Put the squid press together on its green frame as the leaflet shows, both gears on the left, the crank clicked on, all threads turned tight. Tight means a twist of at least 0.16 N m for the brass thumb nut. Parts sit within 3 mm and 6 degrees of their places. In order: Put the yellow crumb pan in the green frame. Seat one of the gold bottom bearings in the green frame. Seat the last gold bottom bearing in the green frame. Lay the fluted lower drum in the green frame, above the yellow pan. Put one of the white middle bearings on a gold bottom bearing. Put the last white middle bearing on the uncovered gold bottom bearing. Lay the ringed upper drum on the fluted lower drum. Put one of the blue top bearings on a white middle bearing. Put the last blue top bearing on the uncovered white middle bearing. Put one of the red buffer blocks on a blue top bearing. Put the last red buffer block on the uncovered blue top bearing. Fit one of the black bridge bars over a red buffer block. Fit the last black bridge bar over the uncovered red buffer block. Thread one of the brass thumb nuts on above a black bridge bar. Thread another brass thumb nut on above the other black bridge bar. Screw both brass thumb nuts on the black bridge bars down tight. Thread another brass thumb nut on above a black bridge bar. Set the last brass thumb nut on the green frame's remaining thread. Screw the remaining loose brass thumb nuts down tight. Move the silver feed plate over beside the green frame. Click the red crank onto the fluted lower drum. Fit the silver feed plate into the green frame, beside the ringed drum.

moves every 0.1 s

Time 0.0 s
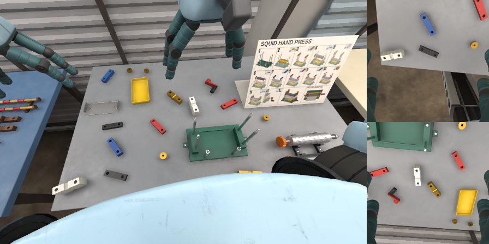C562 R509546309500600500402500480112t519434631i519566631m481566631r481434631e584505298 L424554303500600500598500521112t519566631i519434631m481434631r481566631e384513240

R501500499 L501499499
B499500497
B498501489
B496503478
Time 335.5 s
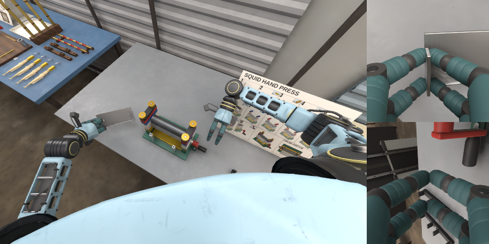C562 R532639304463555426527583549000t518495630i519509631m481506630r481493630e599588288 L400646327493569572597490520000t519506629i519493630m481494630r481507630e409607211

Ri500497499 L503508501463486486500
L506509501462491484500
L509511501461496482500
Rt500501499 L512512501461500481500
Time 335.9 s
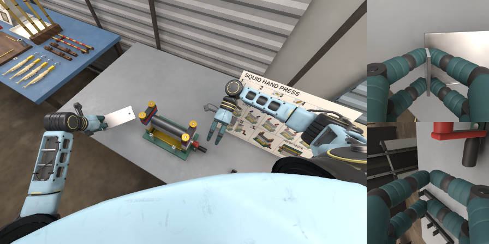C562 R532639304463556426527583549000t518495630i519509631m481506630r481493630e600588288 L401650327497591542592486536000t519506629i519493630m481494630r481507630e409609230

L514512501464504481500
L514511500468507482500
L511506499478506487500
hold
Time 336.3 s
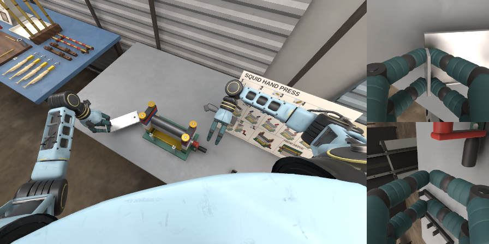C562 R532639304463555426527583549000t518495630i519508631m481506630r481493630e600588287 L406655326519598501590483539000t519506629i519493630m481494630r481507630e409604250

hold
hold
hold
Rt500502500
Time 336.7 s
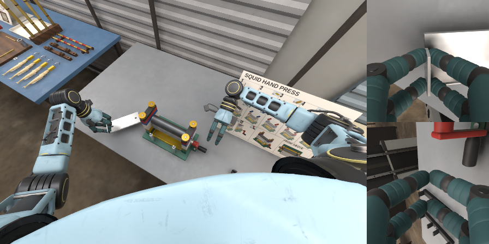C562 R532639304463555426527583549000t518495630i519508631m481506630r481493630e600588288 L406655326521598497591482538000t519506629i519493630m481494630r481507630e409603252

Ri500496499 L500504500
L500511500500500500500
Rt500502499i500496498 L500517499499500501500
L501519499
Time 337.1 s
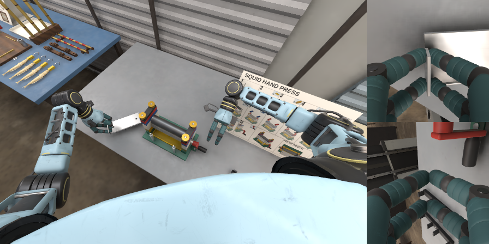C562 R532639304463555426527583548000t518495631i519508631m481506630r481493630e600588288 L406658326520598496591483539000t519506629i519493630m481494630r481507630e410603253

L501518499
L500514499500500501500
L500510499t500484491i500526484m500526483r500474484
Lt500501500i500501500m500499500r500499500
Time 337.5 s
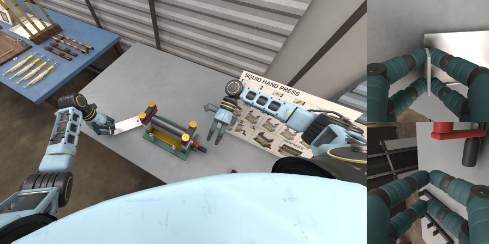C562 R532639304463555426527583548000t518495630i519508630m481506630r481493630e600588288 L406663326519598495591484539000t519506629i519493630m481494630r481507630e411604254

Lt500502500i500498500m500498500r500502500
Lt500504500i500496500m500496500r500504500
Lt500507501i500493500m500493500r500506500
Lt500509501i500492500m500492500r500507500
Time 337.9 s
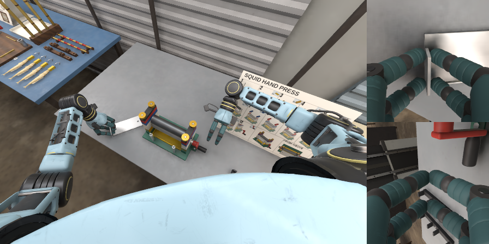C562 R532639304463555426527583549000t518495630i519508630m481506630r481493630e600588288 L406664327519598496591484539004t519510629i519490630m481489630r481511631e411604254

Ri500497499 Lt500510502i500491501
L500501498t500508501i500491501m500497500r500503500
Lt500506501i500492502
Li500492502
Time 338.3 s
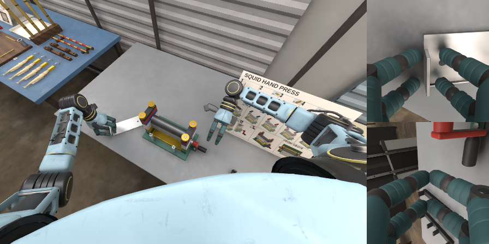C562 R532639304463555426527583549000t518495630i519508631m481506630r481493630e600588288 L406664327519598496591484539018t519520631i519486629m481484631r481516631e411604254

Lt500498500i500492502
Lt500496500i500491503
hold
hold
L499499498i500491504
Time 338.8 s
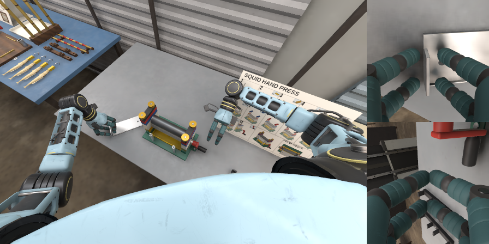C562 R532639304463555426527583549000t518495630i519508631m481506630r481493630e599588288 L406664327519598496591484538016t519517631i519484630m481484631r481516631e411604254

L499497498501500500500
L500497495506499501500
L501497491512497502500t500499500i500497501
L502499488517496502500i500502500
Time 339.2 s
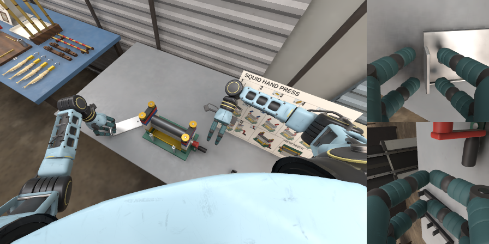C562 R532639304463555426527583548000t518495630i519508631m481506630r481493630e600588288 L406663326518598499591483538021t519517631i519480632m481484631r481516631e410605249

L503500488518496502500i500505498
L502502491514497502500t500496498i500511496m500506498r500493498
L501503495t500499500i500503499m500499500r500499500
Li500501500m500500501
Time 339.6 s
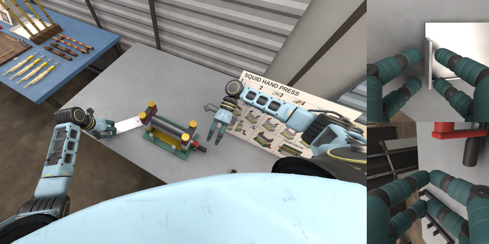C562 R532639304463555426527583549000t518495630i519508631m481506630r481493630e600588288 L407663324515597518590479538012t519514630i519486630m481486630r481514630e411609238

Lr500502501
hold
Lt500495500i500504500m500504500r500498501
Lm500505500
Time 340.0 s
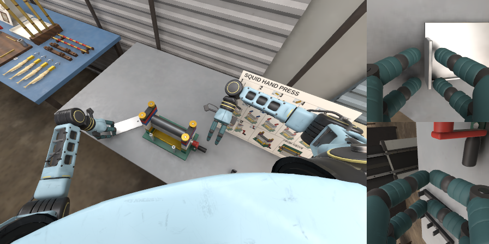C562 R532639304463555426527583549000t518495630i519508631m481506630r481493630e599588288 L407663324515597519590478538011t519513631i519486631m481486631r481514630e411609238

L500502499t500495500i500505500r500497501
Lt500495500i500505500m500505500r500497501
Lt500495500i500505500m500505500r500496500
Lt500499500i500505500m500505500r500496500
Lt500501500i500501500m500500499r500495500
